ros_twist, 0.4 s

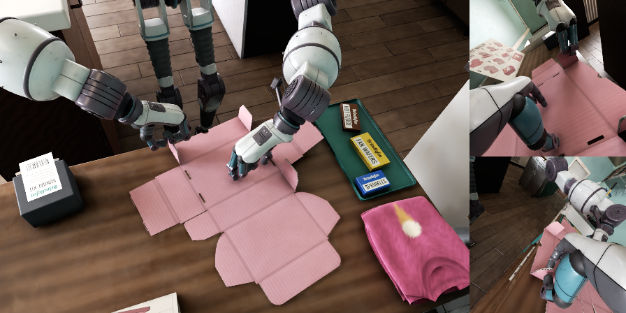R 547 -219 49, 18 2 -98, 2 100 2, 3, tips 24 39 133, 27 71 136, 8 54 93. L 679 -50 23, 1 0 -100, -15 99 0, 47, tips 21 -11 153, 21 -103 154, 9 -54 91. Base. Camera 1097 -327 835, -48 26 -84, 42 91 4

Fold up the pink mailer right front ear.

right_twist: {linear: {x: 0.003, y: 0.008, z: -0.001}, angular: {x: 0.00, y: 0.00, z: 0.00}}
right_gripper: {position: 0.000}
right_thumb: {thumb_x: 0.000, thumb_y: 0.017, thumb_z: 0.000}
right_index: {index_x: -0.001, index_y: -0.008, index_z: 0.000}
right_middle: {middle_x: 0.000, middle_y: 0.000, middle_z: 0.000}
left_twist: {linear: {x: 0.000, y: 0.000, z: 0.000}, angular: {x: 0.00, y: 0.00, z: 0.00}}
left_gripper: {position: 0.047}
left_thumb: {thumb_x: 0.000, thumb_y: 0.000, thumb_z: 0.000}
left_index: {index_x: 0.000, index_y: 0.000, index_z: 0.000}
left_middle: {middle_x: 0.000, middle_y: 0.000, middle_z: 0.000}
cmd_vel: {linear: {x: 0.000, y: 0.000}, angular: {z: 0.000}}
